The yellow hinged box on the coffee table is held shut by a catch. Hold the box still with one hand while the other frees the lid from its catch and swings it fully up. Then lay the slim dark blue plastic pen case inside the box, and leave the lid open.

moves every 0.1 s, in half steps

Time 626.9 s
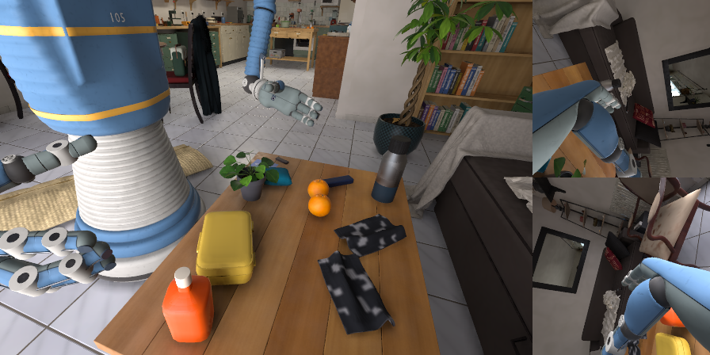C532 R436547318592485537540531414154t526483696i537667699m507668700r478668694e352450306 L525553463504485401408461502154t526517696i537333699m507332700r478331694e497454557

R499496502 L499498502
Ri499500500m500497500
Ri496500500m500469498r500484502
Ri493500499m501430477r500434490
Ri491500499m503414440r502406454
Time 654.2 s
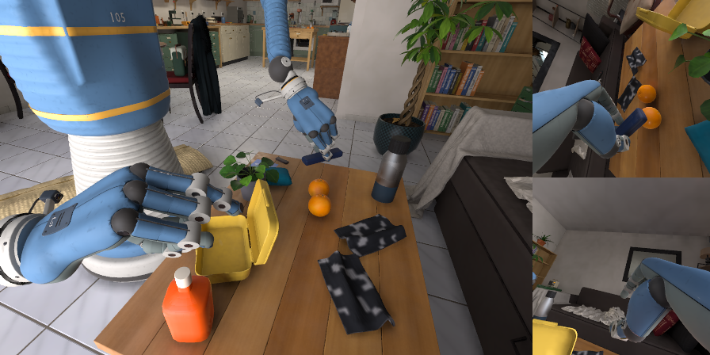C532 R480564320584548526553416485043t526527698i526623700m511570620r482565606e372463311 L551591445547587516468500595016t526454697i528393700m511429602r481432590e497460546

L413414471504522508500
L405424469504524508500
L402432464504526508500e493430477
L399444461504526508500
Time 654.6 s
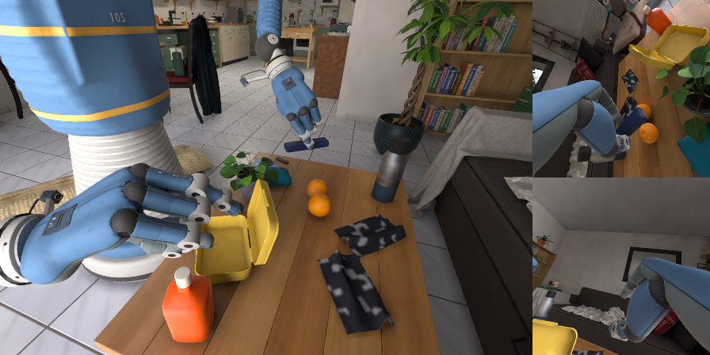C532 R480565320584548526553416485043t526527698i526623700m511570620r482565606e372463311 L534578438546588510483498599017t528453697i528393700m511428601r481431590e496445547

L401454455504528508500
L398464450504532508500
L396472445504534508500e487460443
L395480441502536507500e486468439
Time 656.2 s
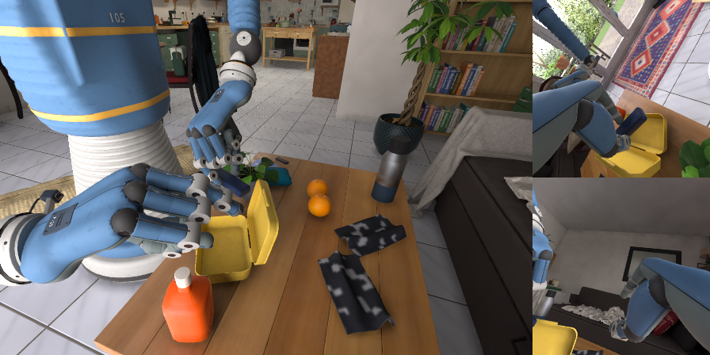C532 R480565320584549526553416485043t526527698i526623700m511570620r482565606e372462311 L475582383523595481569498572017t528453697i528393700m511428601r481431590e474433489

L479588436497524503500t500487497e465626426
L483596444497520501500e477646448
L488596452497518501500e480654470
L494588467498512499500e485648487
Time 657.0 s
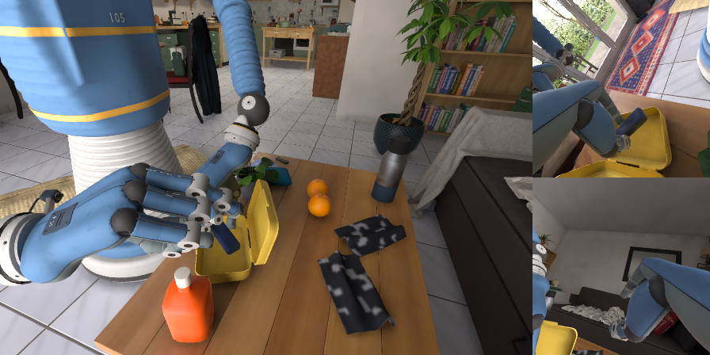C532 R480564320584548526553416485043t526527698i526623700m511570620r482565606e371462311 L472614370517596477580500559017t527453697i528393700m511428601r481431590e465474476

L503556505
L501546504
L501538504
L501530504
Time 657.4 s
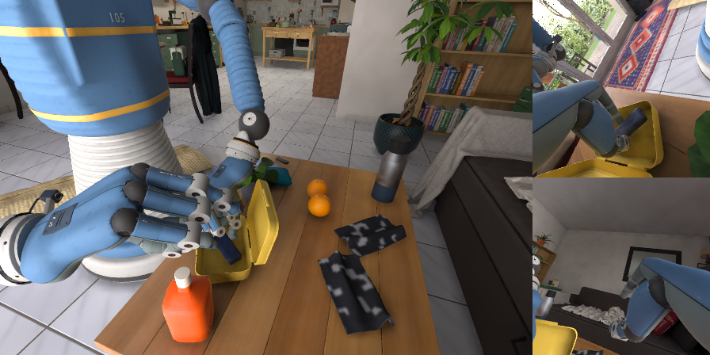C532 R480564320584548526553416485043t526527698i526623700m511570620r482565606e372462311 L473623370517596477580500560017t527453697i528393700m511428601r481431590e462485476

L499524504
L497516503
L499510504t501491498i501509498r500500499
Lt501495499i501505499
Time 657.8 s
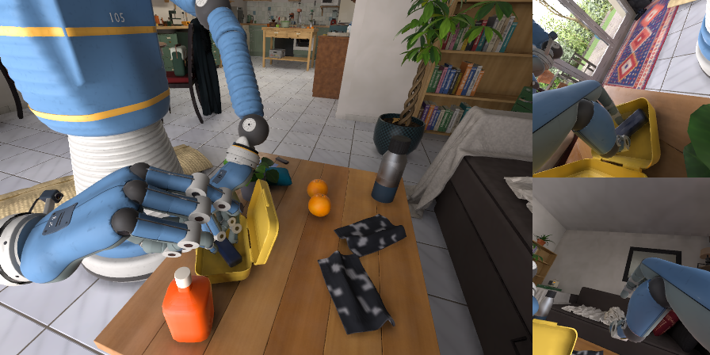C532 R480564320584548526553416485043t526527698i526623700m511570620r482565606e372462311 L473626370518596476580500560017t527454698i528394699m511428601r481431590e460490476

L498504506t501493499i501506499
Lt501491498i501508498
Lt501489498i501509498
Lt501488497i501511498
L499494504t502486497i502512498
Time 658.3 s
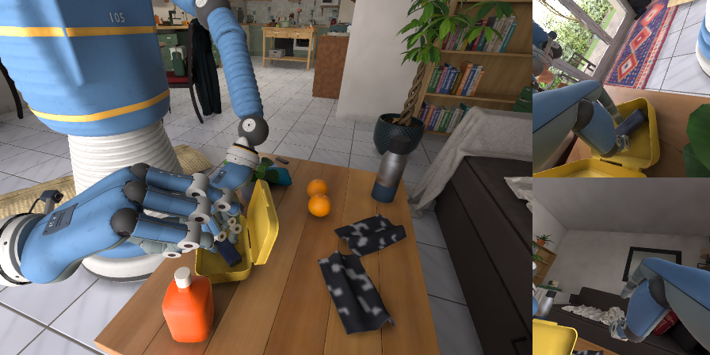C532 R480564320584548526553416485043t526527698i526623700m511570620r482565606e372462311 L473626370518596476580500560017t527454698i528393699m511428601r481431589e460490476

hold
hold
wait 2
L497494503
hold
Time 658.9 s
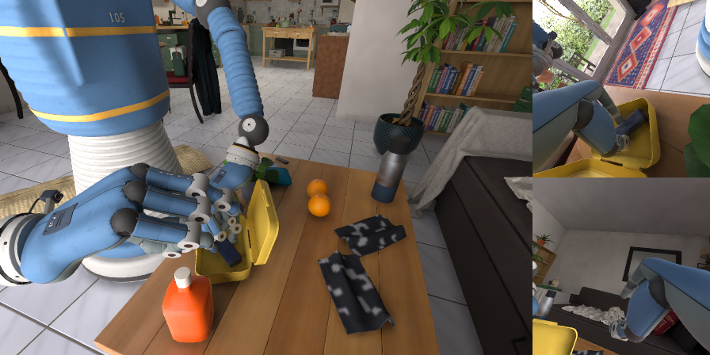C532 R480564320584548526553416485043t526527698i526623700m511570620r482565606e372462311 L473626370518596477580500560017t527453698i528393700m511428601r481431589e460490476

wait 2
Lt501491498i501510498
Lt500497499i500503499
Lt500501500i500499500
Lt500502500i500498500
Lt500503500i500497500
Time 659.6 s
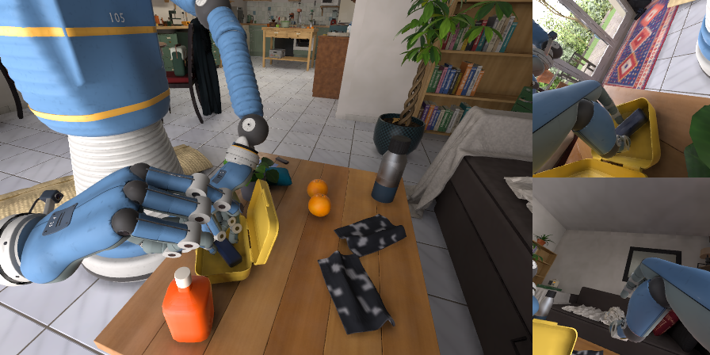C532 R480564320584548526553416485043t526527698i526623700m511570620r482565606e372462311 L473626369518596477580500560020t527455698i528391700m511428601r481431589e460489476

Lt500504500i499496500
Lt500508500i499494500m500502508r500503507
Li500497500m500501509r500505510
Li500499500m500500509r500503512
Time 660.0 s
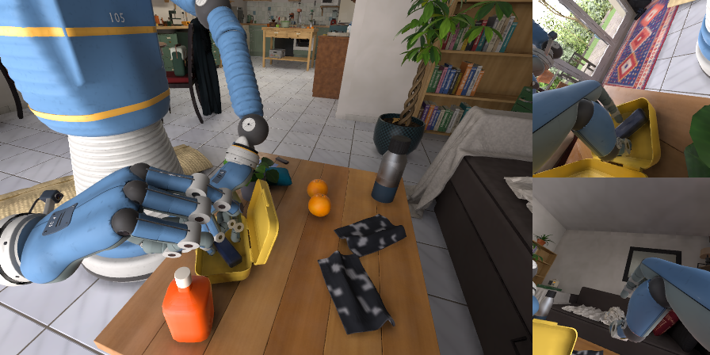C532 R480564320584548526553416485043t526527698i526623700m511570620r482565606e372462311 L473626369518596477580500560029t527463698i527386700m511429609r481435597e460489476

Lm499500510r500501509
Lm500500503r500500507
Lm500500504
Lm500500504
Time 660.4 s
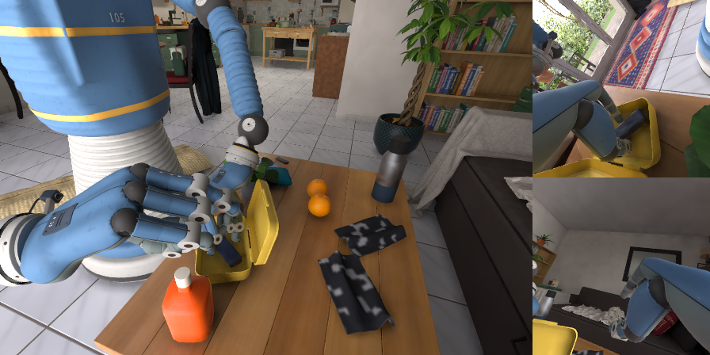C532 R480564320584548526553416485043t526527698i526623700m511570620r482565606e372462311 L473626369518596477580500560030t527464698i527386700m511430615r481435606e460489476

Lm500500504r500500501
L499496504m499500503
L498498506m500500502
L498500506
L498488506
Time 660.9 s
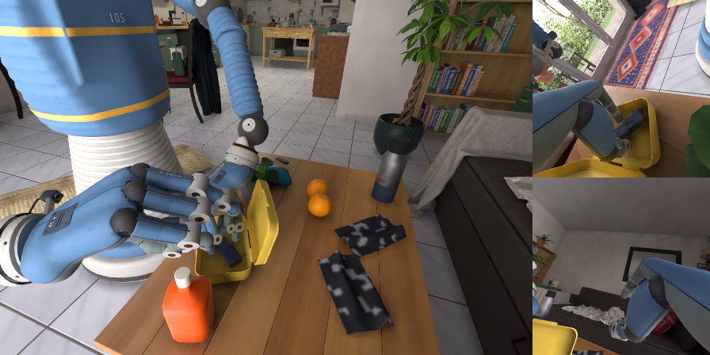C532 R480565320584548526553416485043t526527698i526623700m511570620r482565606e372462311 L473626370518596477580500560030t527464698i527386700m511430619r481435606e460490476

L499472504
L499446502
L497430503t500505500i499497499
L492414504t500513500i499488499
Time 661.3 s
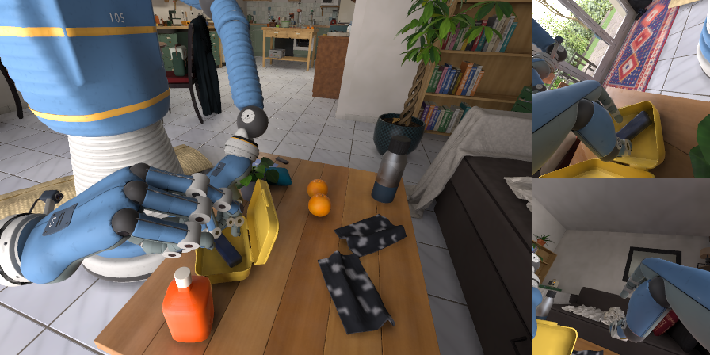C532 R480564320584548526553416485043t526527698i526623700m511570620r482565606e372462311 L473619370519595476580499560031t527464698i527385700m511430619r481435606e464481477

L489408509t500504500i499497500
L481400519t500509500i500492500
L471396531t500513500i500488500
L459396543t500522500i500478500
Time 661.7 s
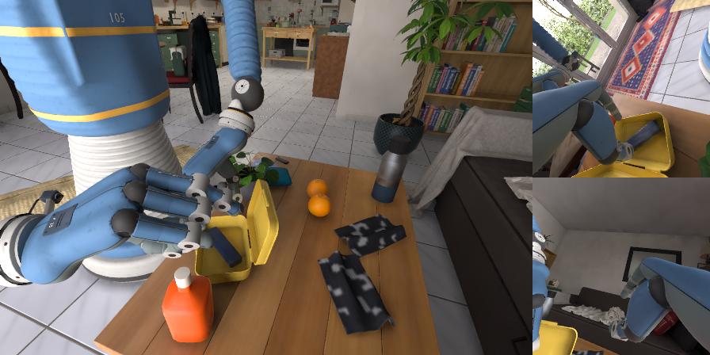C532 R480565320584548526553416485043t526527698i526623700m511570620r482565606e372463311 L470601372519595476580499560048t527476698i527374700m511430619r481435606e470460480

L451400553t500526500i500474500
L449412561t500526500i500474500
L449424561t500524499i500480499e510418528
L458442551t500517498i501487498
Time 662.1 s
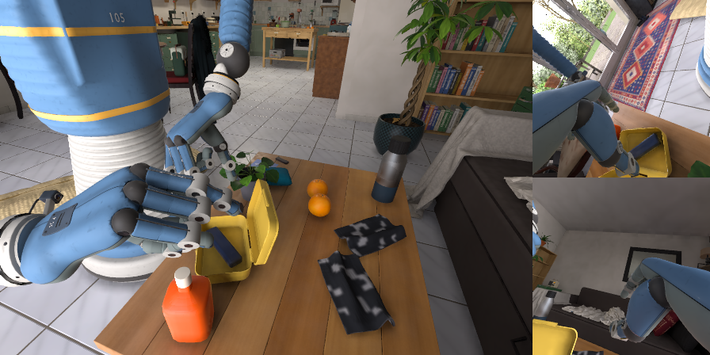C532 R480564320584548526553416485043t526527698i526623700m511570620r482565606e372463311 L461584382520595476580499561098t526509698i526340700m511430619r481435606e475440489

L469458536i500493498
L485478520i500496499
hold
hold
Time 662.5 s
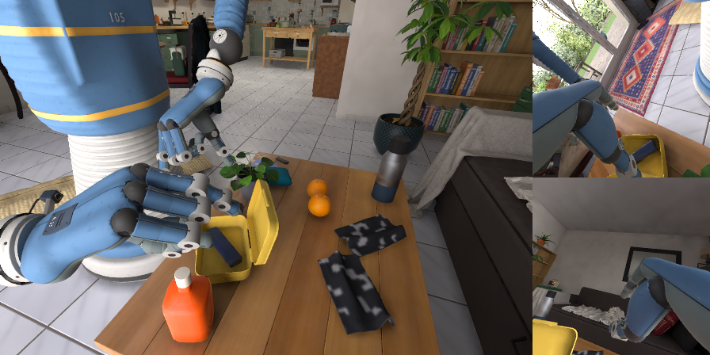C532 R480565320584548526553416485043t526527698i526623700m511570620r482565606e372463311 L457579387519595476580499560110t526518696i526335698m511430619r481435606e476434492

L499498502
hold
hold
hold
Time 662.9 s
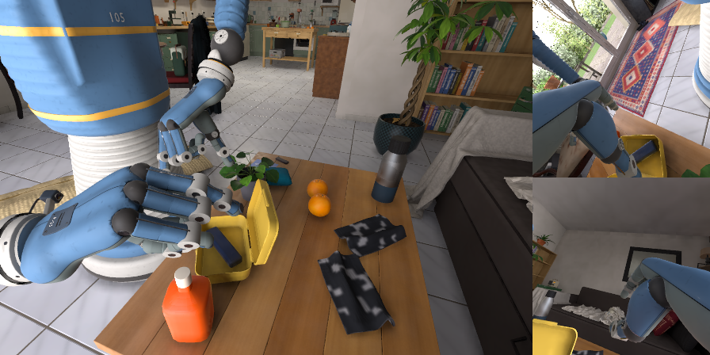C532 R480564320584548526553416485043t526527698i526623700m511570620r482565606e372462311 L457579387518596477580500560109t526518696i526335698m511430619r481435606e476434491

hold
hold
hold
hold
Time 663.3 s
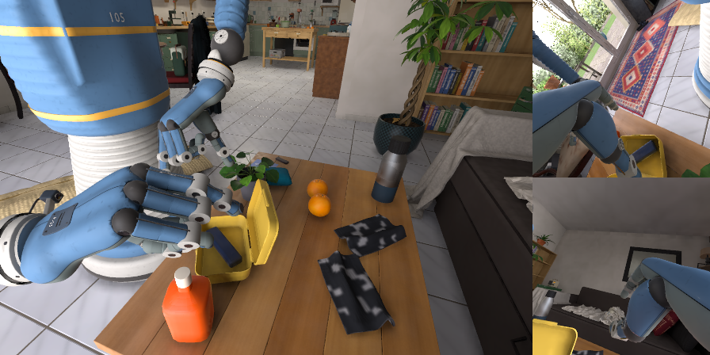C532 R480564320584548526553416485043t526527698i526623700m511570620r482565606e372462311 L457579387518596477580500560109t526518696i526335698m511430619r481435606e476434491

hold
hold
hold
hold
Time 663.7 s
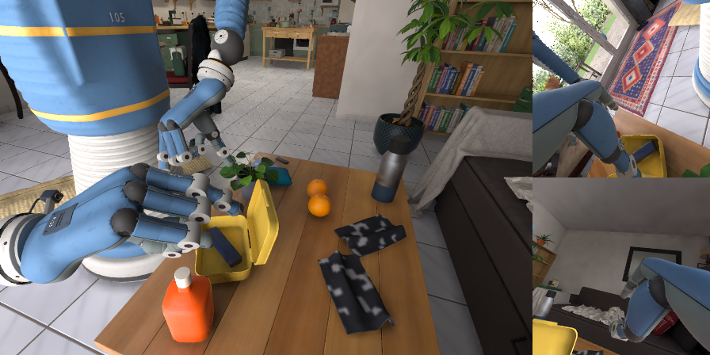C532 R480564320584548526553416485043t526527698i526623700m511570620r482565606e372462311 L457579387518596477580500560109t526518696i526335698m511430619r481435606e476434491

done
